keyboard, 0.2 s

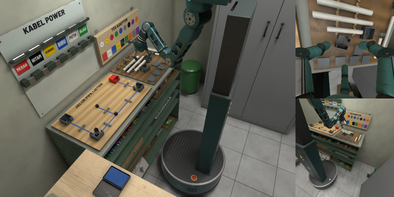R -93 819 1323, -2 94 34, 79 -19 58, 75, tips 0 -46 153, 39 23 153, -40 23 152. Base. Camera 1823, -4 68 73, 100 6 0

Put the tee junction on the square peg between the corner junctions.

> d9 f24 w16 k10 e12 j2
